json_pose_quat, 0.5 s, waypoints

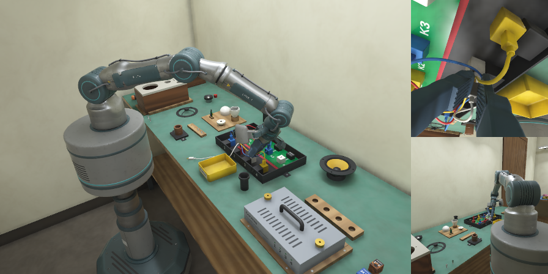R 324 -546 54, -1 51 -86, -99 13 9, 9. Base. Camera -556 -1147 784, 61 60 -51, 65 -75 -10
{"arm": {"position": [0.324, -0.546, 0.054], "rotation": [0.167, -0.625, 0.734, 0.205], "gripper": 0.009}, "base": [0.000, 0.000, 0.000]}

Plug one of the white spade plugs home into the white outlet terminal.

{"arm": {"position": [0.324, -0.548, 0.058], "rotation": [0.165, -0.625, 0.735, 0.203], "gripper": 0.000}}
